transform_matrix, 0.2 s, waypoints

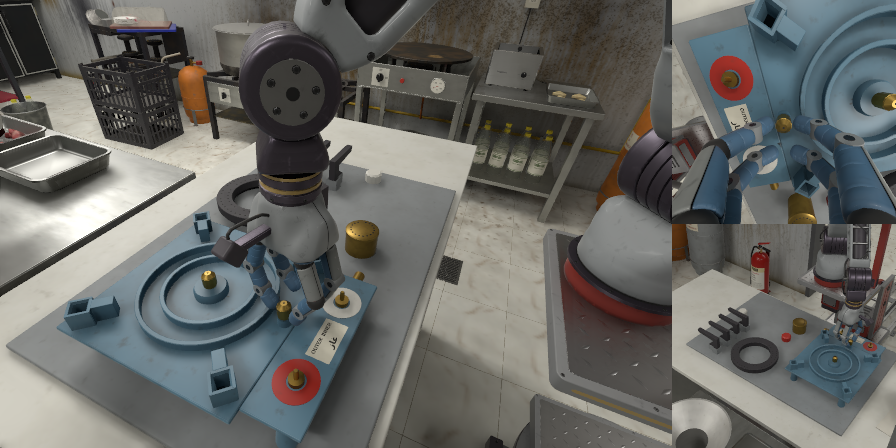R 707 307 90, 0 1 -100, 98 -20 0, 21, tips 19 -19 147, 18 18 147, -18 14 145, -18 -14 145. Base. Camera 553 557 417, 31 -74 -59, -91 -41 4
matrix: 0.201 0.980 0.004 0.707 0.980 -0.201 0.006 0.307 0.007 0.003 -1.000 0.090; gripper: 0.021; thumb: 0.019 -0.019 0.147; index: 0.018 0.018 0.147; middle: -0.018 0.014 0.145; ring: -0.018 -0.014 0.145
base: 0.000 0.000 0.000

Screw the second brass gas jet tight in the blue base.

matrix: -0.317 0.948 0.007 0.715 0.948 0.317 0.003 0.307 0.000 0.008 -1.000 0.091; middle: -0.018 0.017 0.146; ring: -0.018 -0.017 0.146
